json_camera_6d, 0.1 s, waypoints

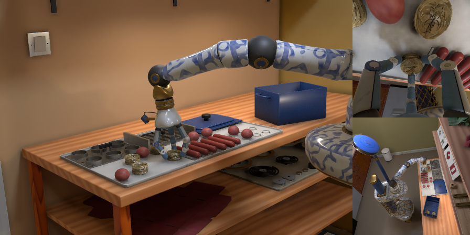R -8 113 1501, 17 96 21, 87 -25 43, 47, tips 0 -31 147, 28 16 147, -27 16 147. Base. Camera 505, -4 -97 -25
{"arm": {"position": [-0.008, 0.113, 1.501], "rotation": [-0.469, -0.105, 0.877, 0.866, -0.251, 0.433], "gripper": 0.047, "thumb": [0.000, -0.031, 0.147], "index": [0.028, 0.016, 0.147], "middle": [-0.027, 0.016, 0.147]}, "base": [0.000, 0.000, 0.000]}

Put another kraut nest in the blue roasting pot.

{"arm": {"position": [-0.008, 0.112, 1.501], "rotation": [-0.469, -0.105, 0.877, 0.866, -0.251, 0.433], "gripper": 0.032, "thumb": [0.000, -0.028, 0.146], "index": [0.024, 0.014, 0.146], "middle": [-0.023, 0.014, 0.146]}, "base": [0.000, 0.000, 0.000]}
